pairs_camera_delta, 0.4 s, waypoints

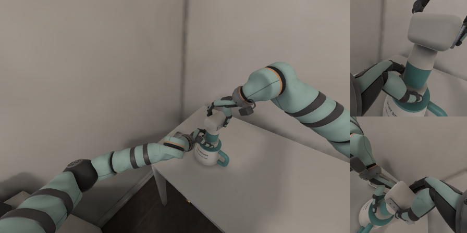R 160 14 445, 1 78 62, -62 -48 62, 51, tips 12 7 104, 18 71 106, 3 71 105. L 153 105 520, 87 39 31, 0 62 -79, 60, tips 14 -6 105, 20 -79 107, 5 -78 105. Base. Head 0 26. Camera 522, 0 -78 -62

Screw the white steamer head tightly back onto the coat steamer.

R: position x=+0 y=+1 z=+1 rotation rx=-0.1 ry=+8.8 rz=+8.0 grip=-15 thumb thumb_x=+5 thumb_y=+47 thumb_z=-17 index index_x=-1 index_y=-29 index_z=-6 middle middle_x=+0 middle_y=-16 middle_z=-4 | L: position x=-1 y=-1 z=+1 rotation rx=+0.0 ry=-0.1 rz=-0.1 grip=-15 thumb thumb_x=+3 thumb_y=-45 thumb_z=-14 index index_x=-1 index_y=+18 index_z=+1 middle middle_x=-1 middle_y=+27 middle_z=-6 | base forward=+0 left=+0 turn_left=+0.0
